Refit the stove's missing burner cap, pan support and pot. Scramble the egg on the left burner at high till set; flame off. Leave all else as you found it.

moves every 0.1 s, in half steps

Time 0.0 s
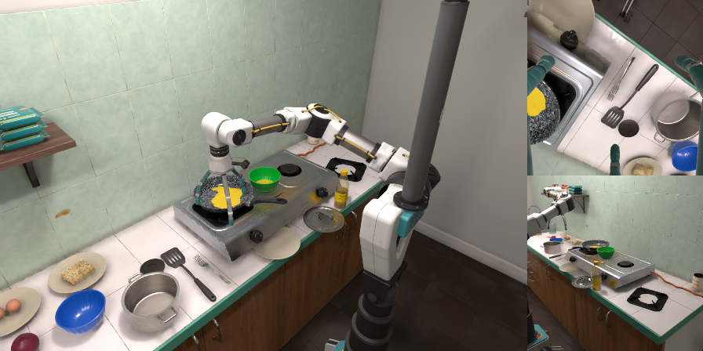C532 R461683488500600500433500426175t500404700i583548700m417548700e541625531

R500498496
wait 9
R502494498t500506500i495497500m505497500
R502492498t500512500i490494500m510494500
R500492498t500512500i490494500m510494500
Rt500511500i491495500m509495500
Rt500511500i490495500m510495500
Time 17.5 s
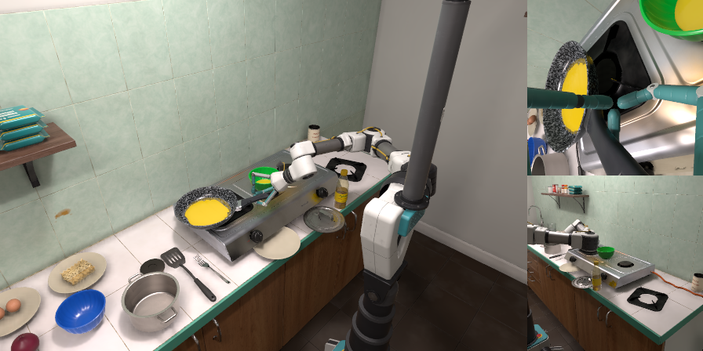C532 R480720552426562525559579480008t500490668i509505667m490504667e610669580

hold
hold
hold
Rm500500499
hold
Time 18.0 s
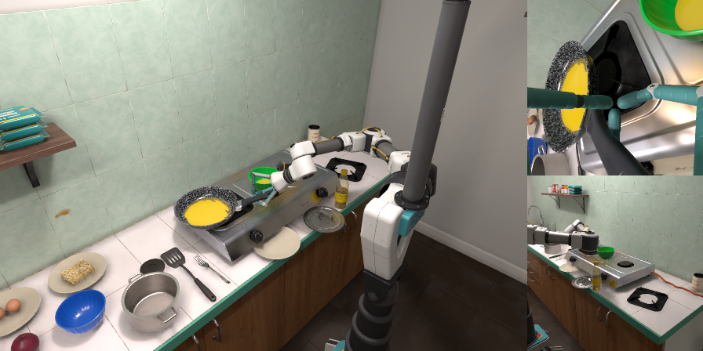C532 R480720552425562525559579480008t500490668i509505667m491505668e610669580

hold
hold
hold
hold
R500500496
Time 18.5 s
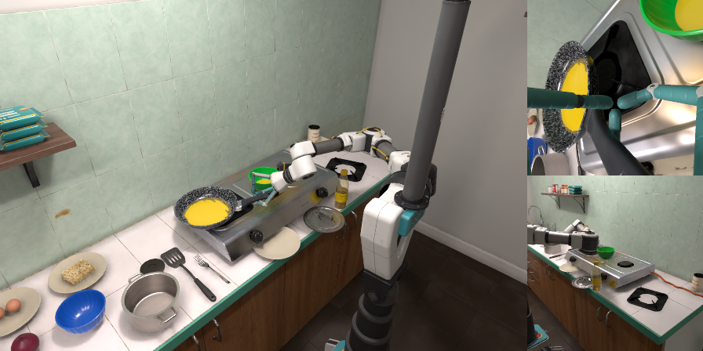C532 R480720552426562525559579480008t500490668i509505667m491505667e610669580

R500502496
R500504496m500499500
hold
hold
hold
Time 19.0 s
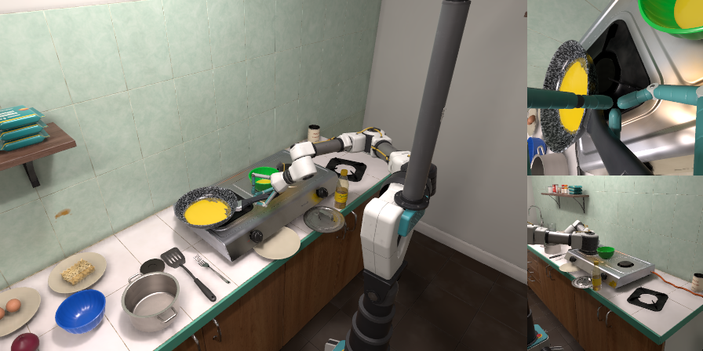C532 R480721552425562525559579480008t500490668i509505667m491505667e610670580

hold
hold
hold
hold
hold
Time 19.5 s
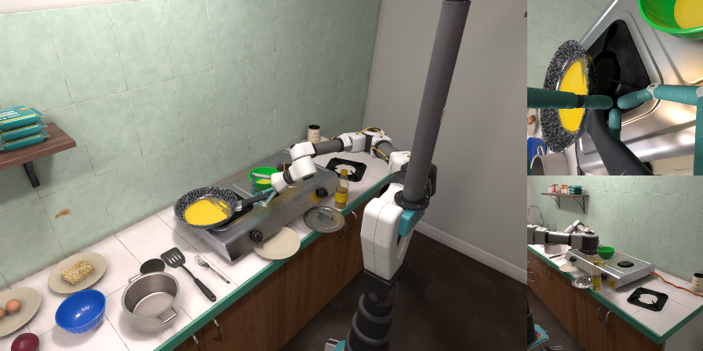C532 R480721552425562525559579480008t500490668i509505667m491505667e610670580

R500500498t500497500i503502500m497501500
R500504498i502501500
R500508498t500493500i506504500m491504500
R500510496t500498500i502501500m495502500
R500510496t500494500i506503500m492504500
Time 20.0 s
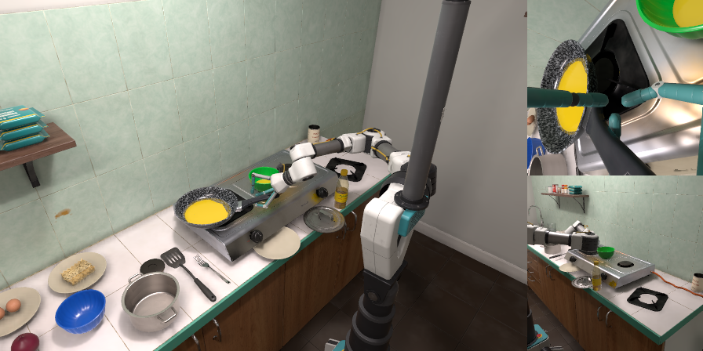C532 R480722552425562525559579480021t500484668i514508668m484509667e610671580

R500510496t500490500i509505500m491505500
R500508496t500485503i513507503m489507503
R500508496t500484518i514508518m488507518
Rt500489520i510506520m492505520
Rt500494513i505503514m496503514
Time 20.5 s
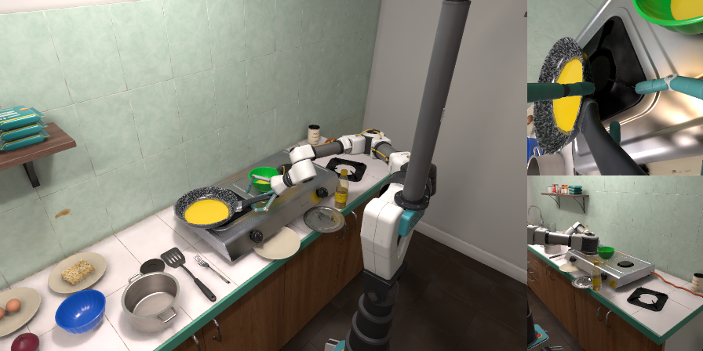C532 R480724552426562525559578480062t500463685i532519684m467519684e610672580

Rt500499504
Ri500500501
hold
hold
R498496496500498500500
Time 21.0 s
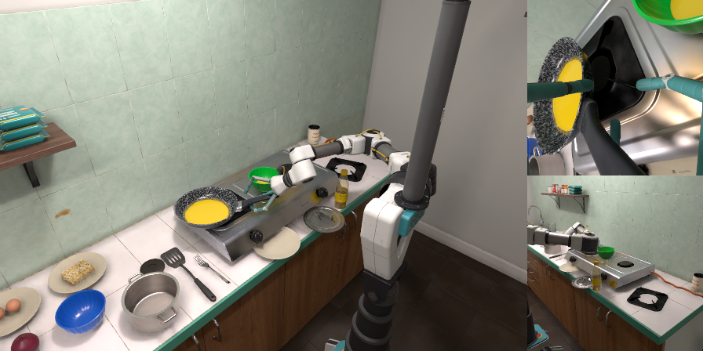C532 R480724552426562525559578480064t500462689i533519689m467519689e610672580

R497496492500496500500
R493496487500490498500
R489498483500486498500
R485496477500482496500
R484496475500480496500
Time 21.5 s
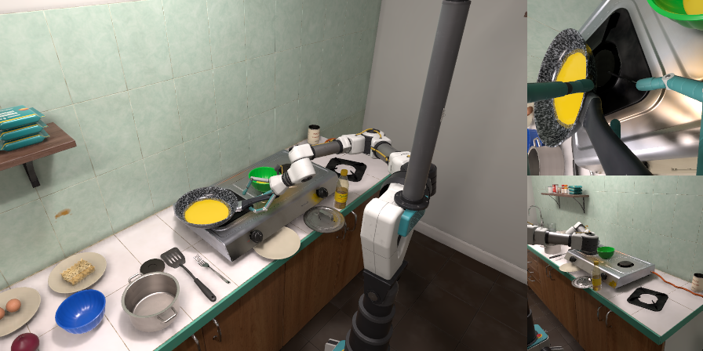C532 R478724550425563520561578484064t500462689i533519689m467519689e609671580

R482496473500478496500
R480496475500478496500
R478494474500478496500
R478494476498478496500e492484501
R477496478498478498500
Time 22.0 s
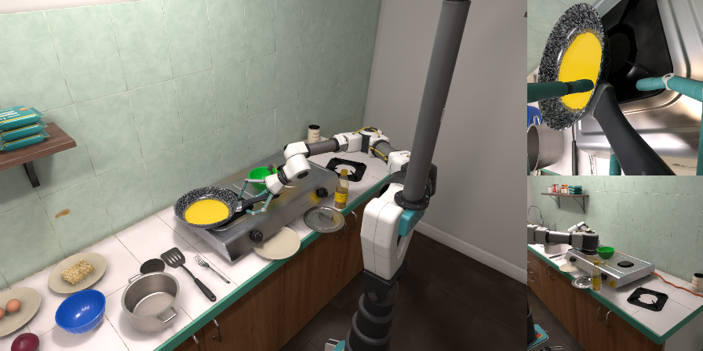C532 R474724543425566507565575495064t500462689i533519689m467519689e606669580

R477498480500480500500
R479502485500484502500
R481506487500488504500
R485510491500492506500
R488510493499496508500
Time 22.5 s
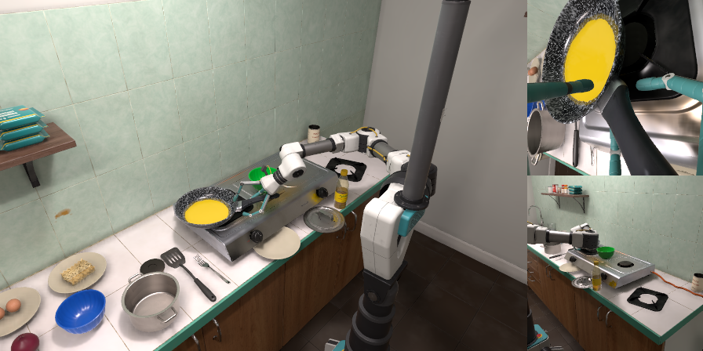C532 R469725540424565498565576502064t500462689i533519689m467519689e604669579

R492508495
R494506496500500506500
hold
hold
hold
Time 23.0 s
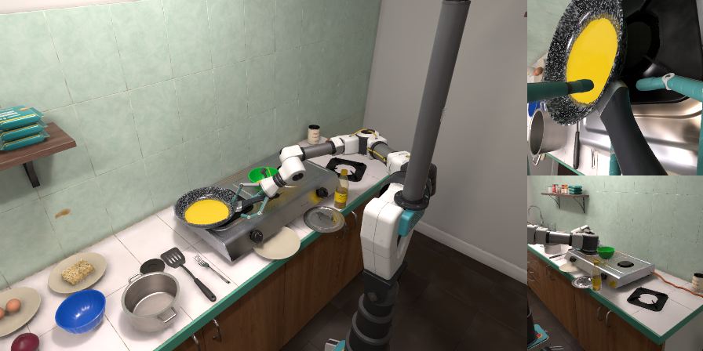C532 R468726540421562497562579502064t500462689i533519689m467519689e605671579

hold
R500502494t500502499i497499499m503498499
R498504494500500498500t500510498i488493497m512493497
Rt500504487i496498487m504498487
Rt500501487i500500487m500500487
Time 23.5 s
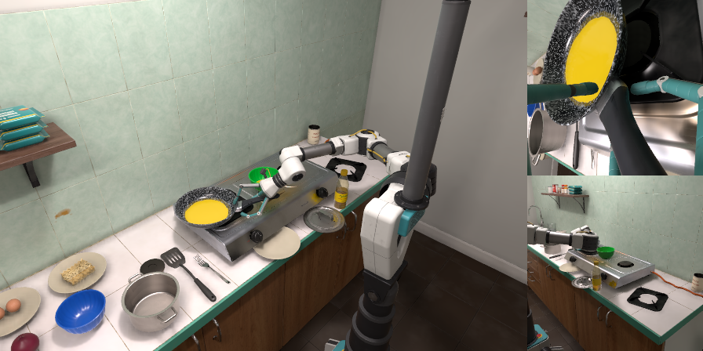C532 R468727540422562497562578502046t500469684i524514683m476514683e604672579

R500498496t500499488i503502488m497502488
Rt500504498i497498498m503498498
Rt500515494i484490493m516490493
Rt500502499i497498499m502498499
Rt500505496i493496495m507496495
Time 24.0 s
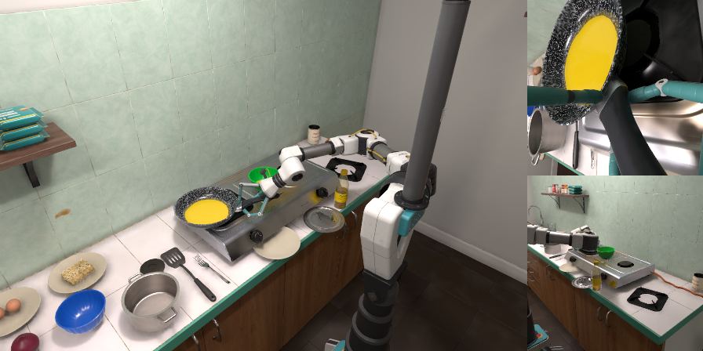C532 R468727540422562497562578502030t500477671i518511671m482510671e604672579

Rt500492496i509505496m491505496
Rt500494497m493504497
Rt500494499i509505498m492505499
Ri502501500m498502500
Rt500502500i498499501m502499500
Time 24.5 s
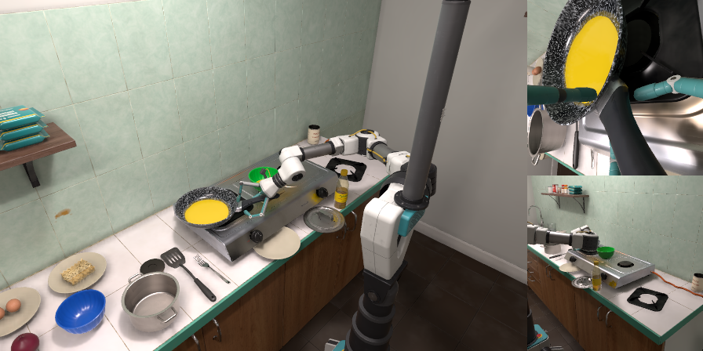C532 R468727540422562497562578502049t500470668i527516667m473516667e604672579

R500502496t500504498i495497499m505497498
R500504496t500502500i498499500m501499500
Rt500506501i495497501m504497501
Rt500511501i491495501m508495501
Rt500512500i490494500m510494500
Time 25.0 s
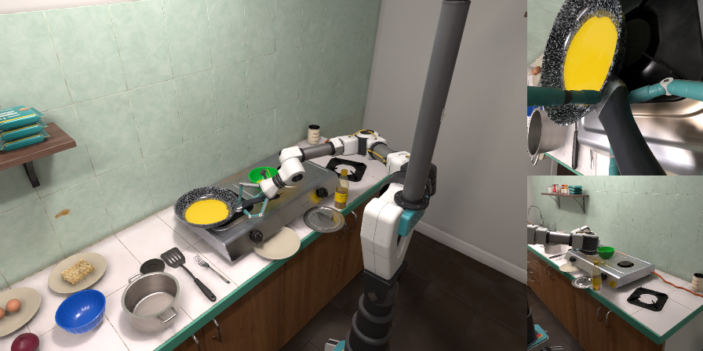C532 R468727539422562497562578502032t500479668i519511668m480511668e604672579

Rt500511500i490494500m510494500
Rt500505496i494496496m505497496
Rt500514489i485489487m515490488
Rt500523482i477484479m523485480
Rt500523484i480483483m522484483
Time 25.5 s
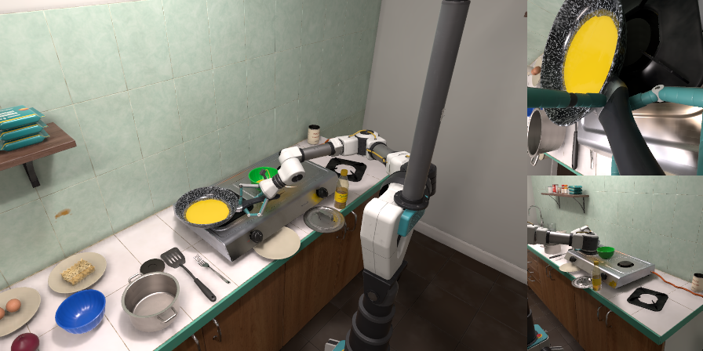C532 R467728539422562497562578502016t500483665i507511664m493511664e604672579

Ri486482488m514483488
Rt500521487i488481489m512482489
Ri489481489
Rt500521486m511481488
hold
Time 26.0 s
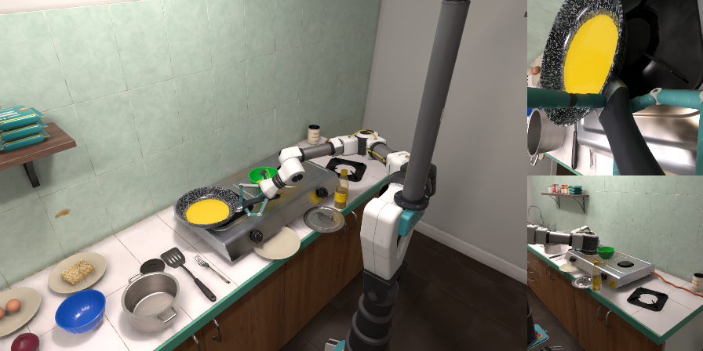C532 R467728539422563497563578502015t500483665i506511664m494510664e604672579

hold
Rt500522486i490481489m510481489
hold
R500494498
Ri491480489m509480489
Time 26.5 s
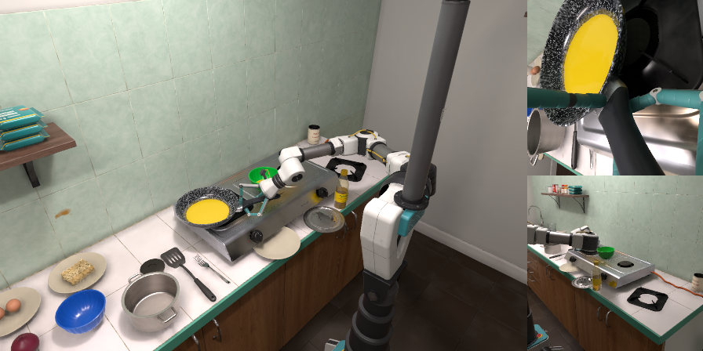C532 R467728539422563497563578502014t500483665i506510664m494510664e604672579

hold
R500494496t500522485i492480489m508480489
hold
Ri493479490
hold
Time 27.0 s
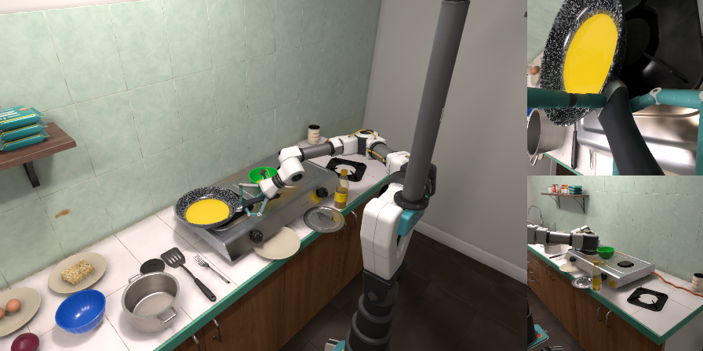C532 R467728539422563497563578502014t500483665i506510664m494510664e604672579

Rt500523485i494479490m507479490
hold
hold
Ri495478491m506479490
hold
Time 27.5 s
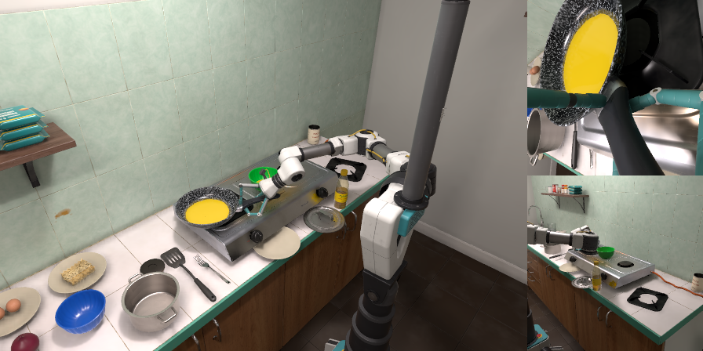C532 R467728539423563497563578502014t500483665i506510664m494510664e604672579

hold
hold
R500492498
R500488498
R502482498
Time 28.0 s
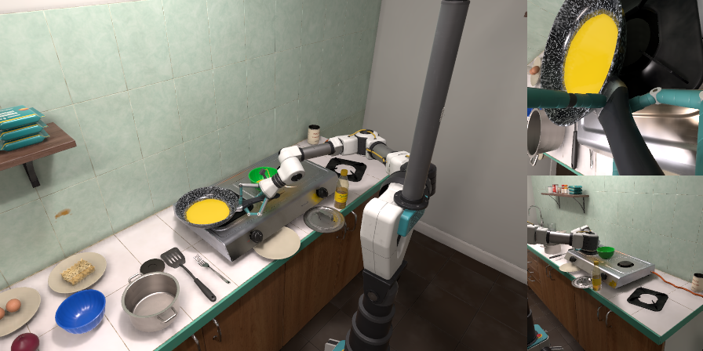C532 R467727540423563497563577502014t500483665i506510664m494510664e604672579

R506476498500502504500
R510474501500504504500
R518474507500510504500
R525472512500514504500
R531474516502518506500e530492504
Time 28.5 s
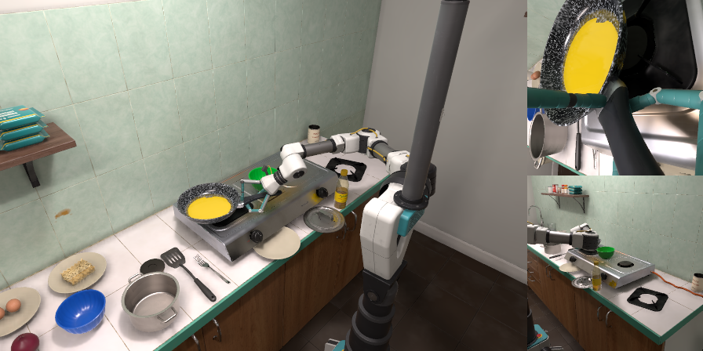C532 R470723541423563501563577499014t500483665i506510664m494510664e606670579

R533478516502518506500
R527482514502516506500
R519486509500512504500
R512490505
hold
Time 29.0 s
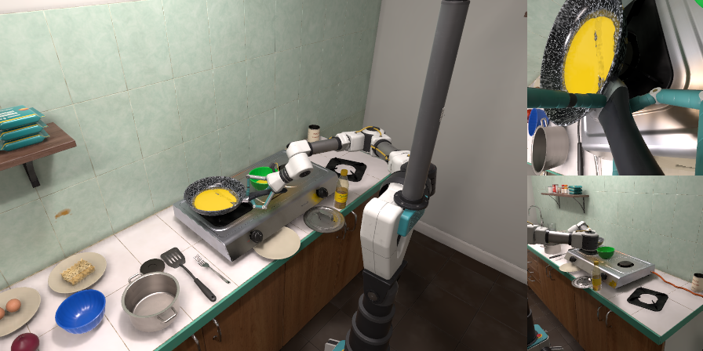C532 R475721546423563509562578492014t500483665i506510664m494510664e610669580

hold
R502494496502500504500
hold
hold
hold
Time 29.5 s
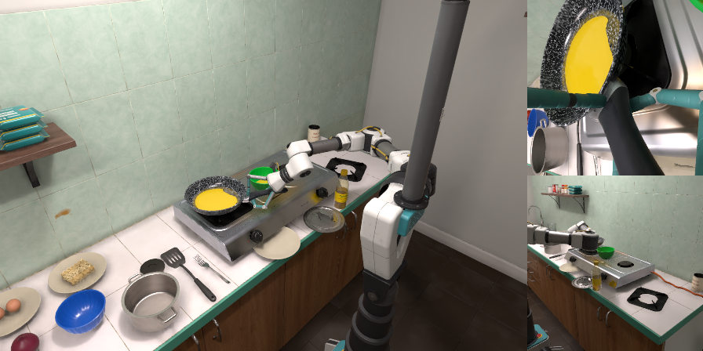C532 R475721546423563510562578492014t500483665i506510664m494510664e610669580

hold
hold
hold
hold
hold
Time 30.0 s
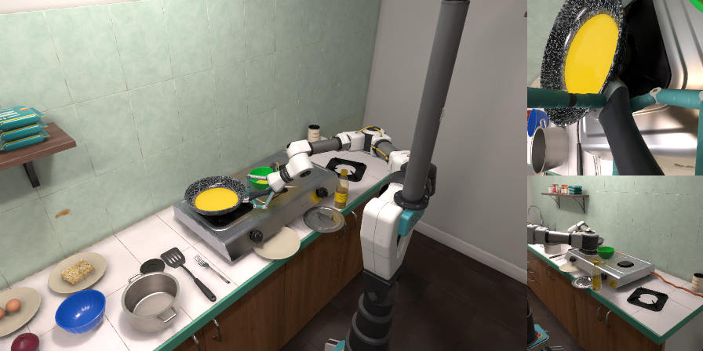C532 R475721546423563510562578492014t500483665i506510664m494510664e610669580

hold
hold
hold
hold
Rt500523484
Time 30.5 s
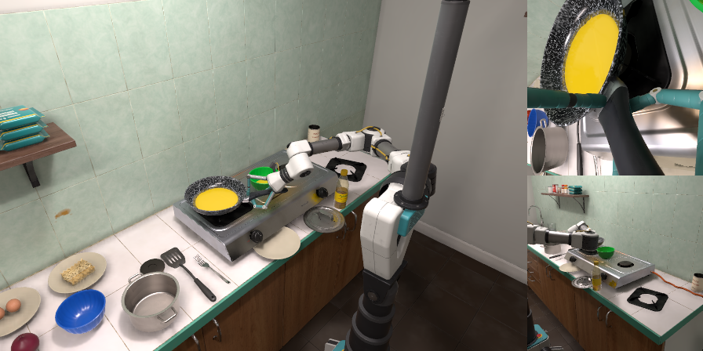C532 R475721546423563510562578492014t500483665i506510664m494510664e610669580

hold
hold
hold
hold
hold
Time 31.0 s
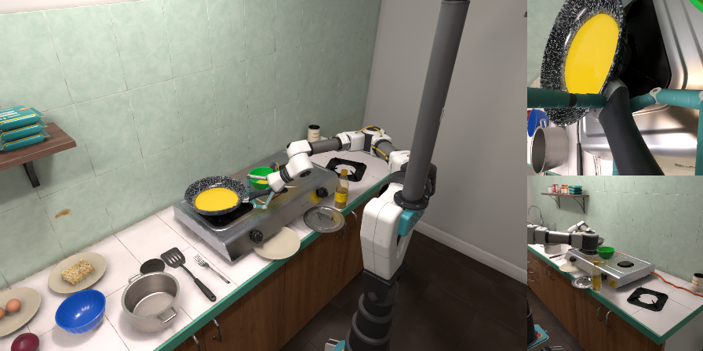C532 R475721546423563510562578492014t500483664i506510664m494510664e610669580

hold
R508488503
R520480507502502504500
R537468518502504506500
R552458528502508506500
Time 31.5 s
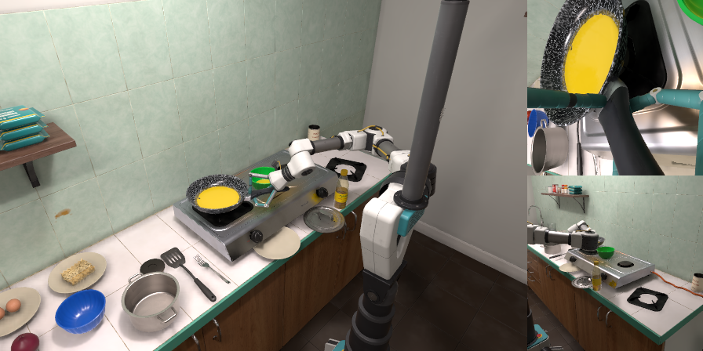C532 R478719547423562510562578492014t500483664i506510664m494510664e613668580

R569448541500510504500
R581442545500510504500e596466498
R589446552500510502500
R593456552502510504500
R596468556502512504500
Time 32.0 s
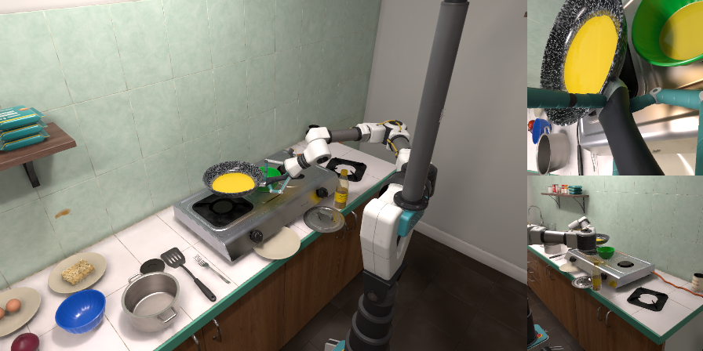C532 R495709559423562516561578487014t500483664i506510664m494510664e633662580

R598478557502512504500
R598486557500512502500
R598490557500514502500
R600492559502514504500
R600494559502514504500
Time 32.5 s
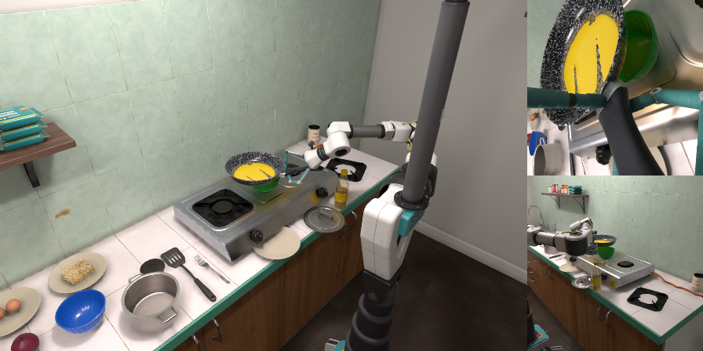C532 R517707573425562523559578481014t500483664i506510664m494510664e658660573

R600492559502512504500
R600492557502512502500
R600492559502512502500
R600492559502512504500
R600490559502514504500
